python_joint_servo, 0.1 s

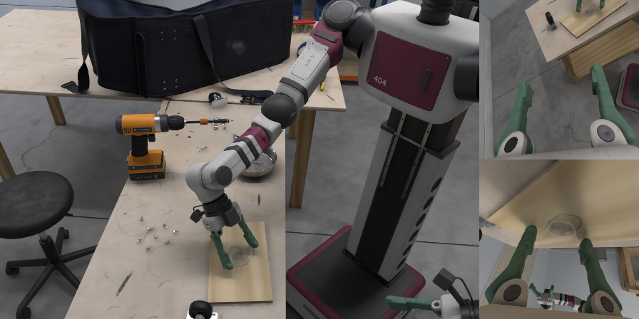R joints 54 2 32 43 -82 -90, 544 -65 35, -6 57 -82, -99 -11 0, 75. L joints 15 45 67 -85 70 -83, 500 302 152, 46 -66 -59, -85 -51 -9, 100. Torso joints 749. Camera 938 389 825, -50 -59 -64, -77 64 1
right.servo_j([0.934, 0.033, 0.565, 0.751, -1.423, -1.564])
right.gripper.move(0.075)
left.servo_j([0.267, 0.781, 1.177, -1.481, 1.225, -1.456])
left.gripper.move(0.100)
torso.move(0.749)

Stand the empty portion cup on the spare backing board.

right.servo_j([0.893, 0.051, 0.693, 0.752, -1.499, -1.520])
left.servo_j([0.266, 0.781, 1.180, -1.482, 1.224, -1.453])
